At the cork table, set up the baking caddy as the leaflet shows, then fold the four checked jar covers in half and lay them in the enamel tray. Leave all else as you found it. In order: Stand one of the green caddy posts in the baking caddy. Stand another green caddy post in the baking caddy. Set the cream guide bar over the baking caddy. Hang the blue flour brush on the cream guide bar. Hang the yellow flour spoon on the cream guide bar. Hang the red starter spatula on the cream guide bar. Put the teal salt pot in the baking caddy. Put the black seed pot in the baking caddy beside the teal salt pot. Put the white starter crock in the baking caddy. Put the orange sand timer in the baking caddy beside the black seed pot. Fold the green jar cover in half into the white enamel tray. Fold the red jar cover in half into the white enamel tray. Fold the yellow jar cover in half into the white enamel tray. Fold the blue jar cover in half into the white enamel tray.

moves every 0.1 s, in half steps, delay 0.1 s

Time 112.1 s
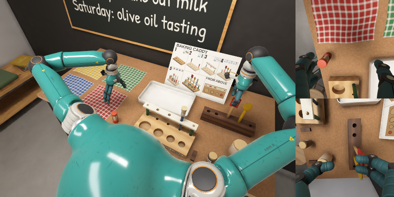C546 R608645391499600500545500589040t500471630i512528631m488528631e612606319 L456671428500600500558500582126t500575645i512426647m488426647e384611406

R583502509
R575506508t500501500i500499500m500499500
R555516506t500503499i500498499m500498499
R532528503t500501500i500499500m500499500
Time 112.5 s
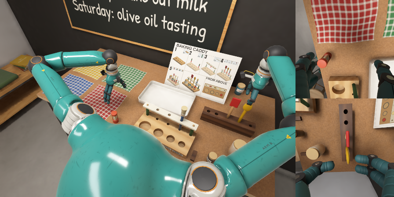C546 R623647393499600500545500589038t500472629i512527631m488527631e611607322 L456671428500600500558500582126t500575645i512426647m488426647e384611406

R513536500t500502499i500498499m500498499
R503540500t500504499i500497499m500497499
R500542500t500505499i500496499m500496499
R500542500t500499501i500500501m500500501
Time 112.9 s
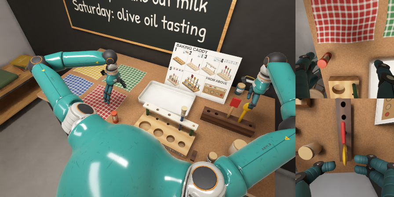C546 R625655393500600500545500589032t500476628i512524630m488525630e612611321 L456671428500600500558500582126t500575645i512426647m488426647e384611406

R500540500
R499536498i500502501m500502501
R499524498e502504493
R500512500
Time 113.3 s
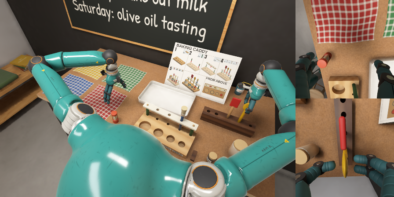C546 R625663393500600500545500589035t500473630i512525631m488526631e613614320 L456671428500600500558500582126t500575645i512426647m488426647e384611406

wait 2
R500500500
hold
Rt500506500i500496500m500496500
Ri500495500m500495500
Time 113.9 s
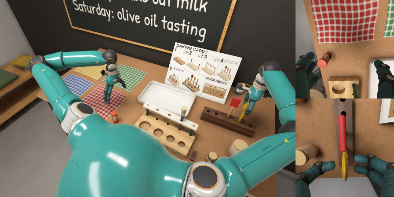C546 R625663393500600500545500589036t500473630i512526631m488526631e613614320 L456671428500600500558500582126t500575645i512426647m488426647e384611406

Rt500506500i500495500m500495500
Ri500495500m500495500
Ri500495500m500495500
Rt500502500i500495500m500495500
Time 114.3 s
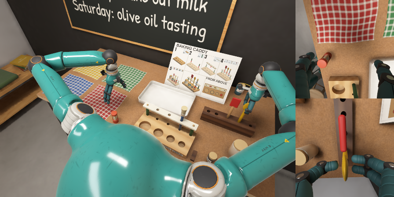C546 R625663393500600500545500589023t500480630i512520631m488520631e613614320 L456671428500600500558500582126t500575645i512426647m488426647e384611406

Rt500503500i500495500m500495500
Rt500503500i500495500m500495500
Rt500504500i500495500m500495500
Rt500504500i500495500m500495500
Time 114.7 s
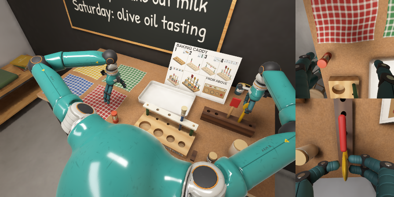C546 R625663393500600500545500589015t500482630i512514631m488514631e613614320 L456671428500600500558500582126t500575645i512426647m488426647e384611406

Rt500504500i500495500m500495500
Rt500504500i500495500m500495500
Rt500499500i500495500m500497500
Rt500503497i500498498m500497498
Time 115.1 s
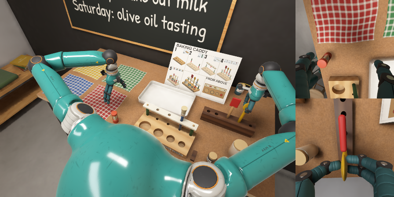C546 R625663393500600500545500589007t500486631i512509631m488510631e613614320 L456671428500600500558500582126t500575645i512426647m488426647e384611406

Rt500507495i500496496m500495496
Rt500511493i500494495m500493495
Rm500494496
Ri500493497m500492497
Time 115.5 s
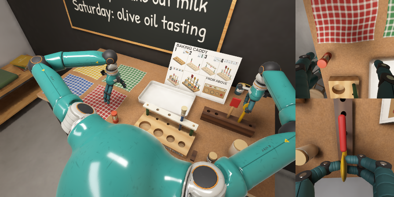C546 R625663393500600500545500589005t500487629i512508630m488509630e613614320 L456671428500600500558500582126t500575645i512426647m488426647e384611406

Rt500509495m500492496
hold
Ri500493496
hold
R500498500
R500492500
R500482500
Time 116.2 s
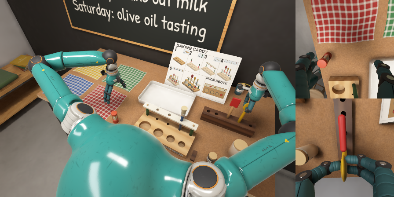C546 R625663393500600500545500589005t500487629i512508630m488509631e613614320 L456671428500600500558500582126t500575645i512426647m488426647e384611406

R500474500
R500468500
R500464500
R500464500
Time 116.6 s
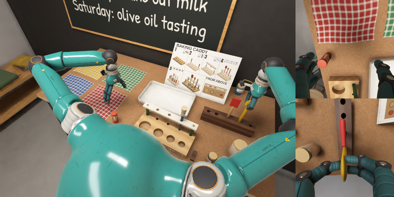C546 R625656393500600500545500589005t500487629i512508630m488509631e612611321 L456671428500600500558500582126t500575645i512426647m488426647e384611406

R500466500
R500464500
R497464500
R492464499
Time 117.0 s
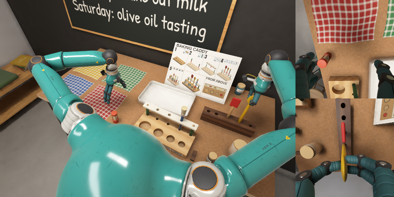C546 R625648393500600500545500589004t500487629i512508630m488509631e611608322 L456671428500600500558500582126t500575645i512426647m488426647e384611406

R484462495
R469460489
R452458484e501474482
R441460480
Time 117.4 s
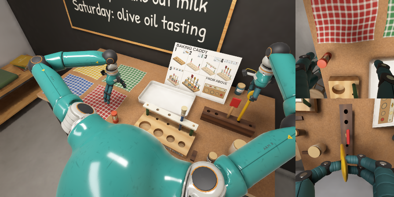C546 R618640391500600500545500589004t500487629i512508630m488509631e611604320 L456671428500600500558500582126t500575645i512426647m488426647e384611406

R438460479
R436466486
R434474496498502501500e489470499
R431484508e485470509
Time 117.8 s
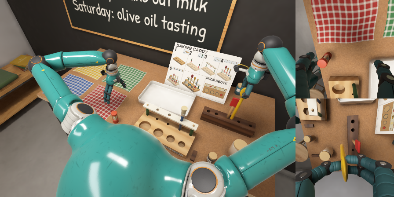C546 R606633387500600500545500589004t500487629i512508630m488509631e611601318 L456671427500600500558500582126t500575645i512426647m488426647e384611406

R428492518500504500500
R426498522
R426498525501502502500
R424498523500502503500
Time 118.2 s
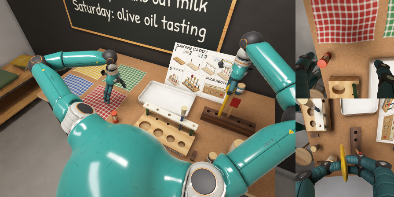C546 R588632392500600500548500588004t500487629i512508630m488509631e606596324 L456671428500600500558500582126t500575645i512426647m488426647e384611406

R426498522
R427496523500504500500e473486531
R427496523t500508497i500492496m500491495
R426496522501502502500
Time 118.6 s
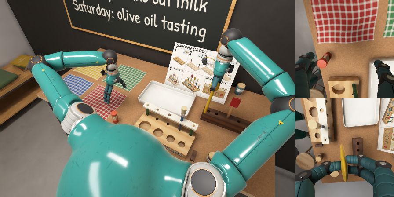C546 R572631397500600500550500587004t500487629i512508630m488509631e600594332 L456671428500600500558500582126t500575645i512426647m488426647e384611406

R424498523501502502500
R426498525500504500500
R427498523
R429498517
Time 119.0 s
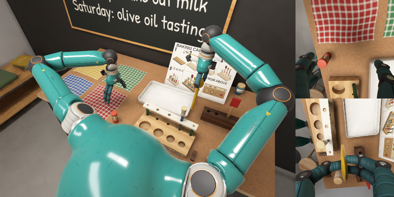C546 R556630402500600500551500586004t500487629i512508631m488509631e592593341 L456671428500600500558500582126t500575645i512426647m488426647e384611406

R432498507501502502500
R441498495e477486513
R447500483
R450502475
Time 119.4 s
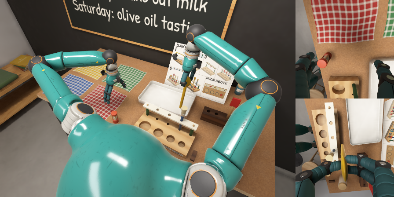C546 R542630401500600500552500585004t500487629i512508631m488509631e587590344 L456671428500600500558500582126t500575645i512426647m488426647e384611406

R452502474
R454502473
R458504475
R470510480
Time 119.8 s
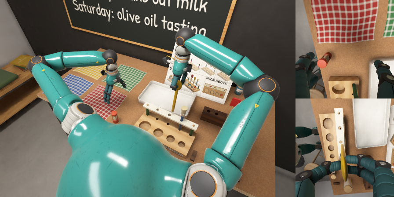C546 R532631395500600500552500585004t500487629i512508631m488509631e585589345 L456671428500600500558500582126t500575645i512426647m488426647e384611406

R480514487
R491512495
R497508500
hold
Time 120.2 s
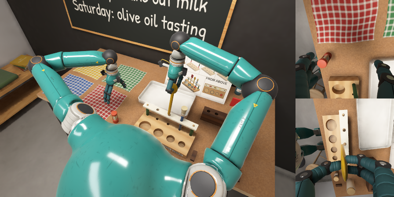C546 R530633394500600500552500585004t500487629i512508631m488509631e585590346 L456671428500600500558500582126t500575645i512426647m488426647e384611406

hold
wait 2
R500502500502500499500
R501506502503500498500
R501508502505500496500
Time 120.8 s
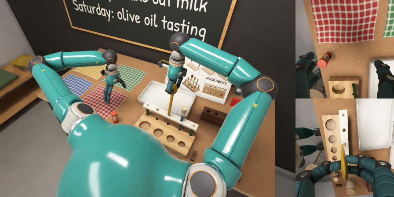C546 R530634394501600501552498585004t500487629i512508631m488509631e585590346 L456671428500600500558500582126t500575645i512426647m488426647e384611406

R500508500505500496500
R500508500505500496500
R498506501505500496500
hold
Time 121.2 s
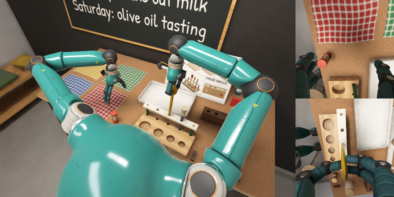C546 R530636394503600505552494585004t500487629i512508631m488509631e585590346 L456671428500600500558500582126t500575645i512426647m488426647e384611406

R500500500
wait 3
R500502500
R500504500
R500506503
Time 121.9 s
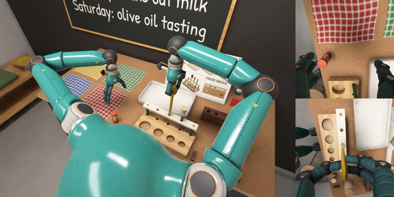C546 R530636394504600505552494585004t500487629i512508631m488509631e585590346 L456671428500600500558500582126t500575645i512426647m488426647e384611406

R500508503503500500500i500492494m500491494
R500510500
R500512497500500500500
R500514500
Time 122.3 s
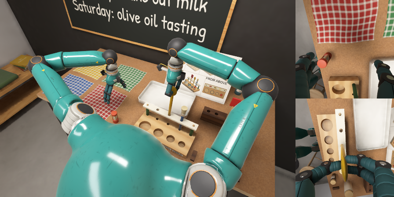C546 R530638395504600507552493585004t500487629i512508630m488509630e586591346 L456671428500600500558500582126t500575645i512426647m488426647e384611406

R500518500
R500524500
R500530500e504510502
R500532500e506510501
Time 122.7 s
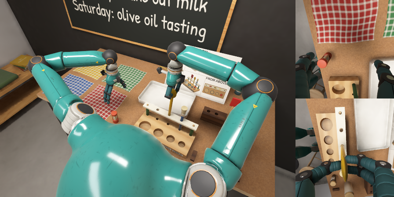C546 R530643395504600506552493585004t500487629i512508630m488509630e586593346 L456671428500600500558500582126t500575645i512426647m488426647e384611406

R500532500e506510501
R500532500
R500532500
R500532500
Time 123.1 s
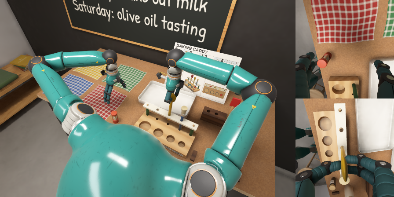C546 R530650395504600506552493585004t500487629i512508630m488509630e587596347 L456671428500600500558500582126t500575645i512426647m488426647e384611406

R500532500
R500526500
R500518500
R500508500
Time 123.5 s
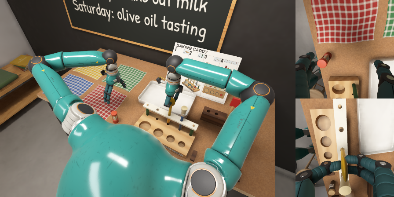C546 R530656395504600506552493585004t500487629i512508630m488509630e588599348 L456671428500600500558500582126t500575645i512426647m488426647e384611406

hold
hold
R500504500
R500506500
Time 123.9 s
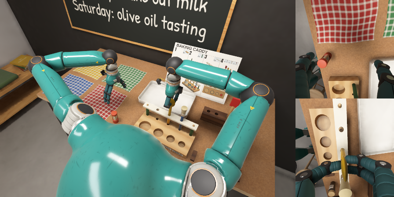C546 R530657395504600506552493585004t500487629i512508630m488509630e588599348 L456671428500600500558500582126t500575645i512426647m488426647e384611406

R500510500
R499512498
R499512498
R500512500
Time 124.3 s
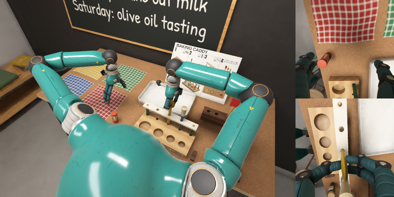C546 R530659395504600506552493585004t500487629i512508630m488509630e588600348 L456671428500600500558500582126t500575645i512426647m488426647e384611406

R500514500
R500514500
R500512500
R502512499
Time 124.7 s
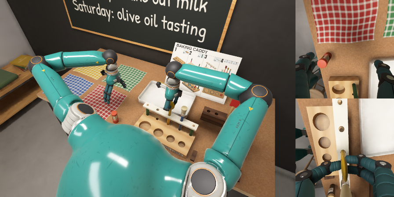C546 R530662395504600506552493585004t500487629i512508630m488509630e588602349 L456671428500600500558500582126t500575645i512426647m488426647e384611406

R502510499
R500508500
hold
hold
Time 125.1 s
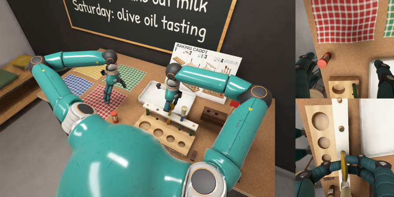C546 R530664395504600506552493585004t500487629i512508630m488509630e589603349 L456671428500600500558500582126t500575645i512426647m488426647e384611406

hold
Rt500504499i500496498m500495498
R500502500t500500501i500499500m500499500
Rt500498500i500501500m500501500
Rt500497500i500503500m500503500
Rt500496500i500504500m500504500
Rt500492500i500510500m500510500
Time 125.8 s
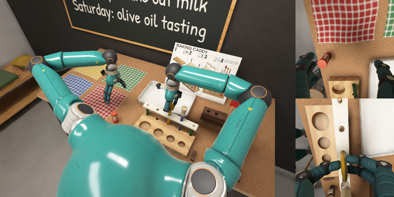C546 R530664395504600506552493585009t500484630i512510630m488511631e589603349 L456671428500600500558500582126t500575645i512426647m488426647e384611406

Rt500486501i500517500m500517500
Rt500489501
R500498500i500510500
R500494500t500498500
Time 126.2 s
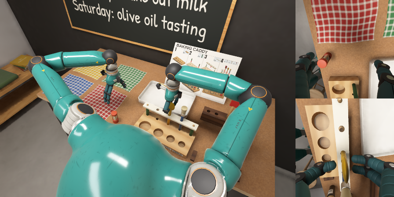C546 R530664395504600506552493585037t500472631i512525630m488526631e589603349 L456671428500600500558500582126t500575645i512426647m488426647e384611406

R500488500
R502474499t500500499
R502460499
R500450500
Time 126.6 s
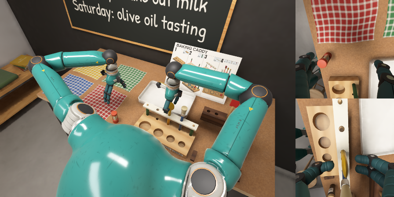C546 R530660394504600506552493585040t500471630i512528630m488528631e588600348 L456671428500600500558500582126t500575645i512426647m488426647e384611406

R500446500e494468492
R503446500
R510450500t500501500
R531466501t500503499i500498499m500498499
